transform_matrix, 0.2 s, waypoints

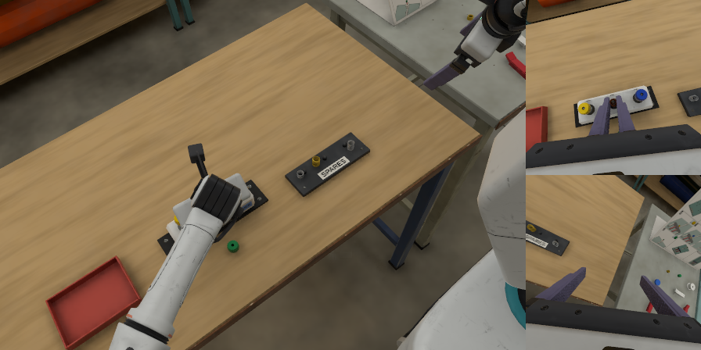R 466 -388 202, 44 -15 -88, 20 -94 26, 128. L 580 167 77, 51 -8 -86, -14 -99 1, 15. Base. Camera 126 289 860, 47 -27 -84, -61 -79 -9
right matrix: 0.873 0.203 0.444 0.466 0.297 -0.943 -0.152 -0.388 0.388 0.265 -0.883 0.202; gripper: 0.128
left matrix: 0.851 -0.140 0.506 0.580 -0.117 -0.990 -0.077 0.167 0.511 0.006 -0.859 0.077; gripper: 0.015
base: 0.000 0.000 0.000

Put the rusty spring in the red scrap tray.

right matrix: 0.872 0.203 0.445 0.465 0.297 -0.943 -0.153 -0.388 0.389 0.265 -0.882 0.202
left matrix: 0.851 -0.140 0.506 0.580 -0.117 -0.990 -0.076 0.167 0.511 0.006 -0.859 0.100; gripper: 0.000
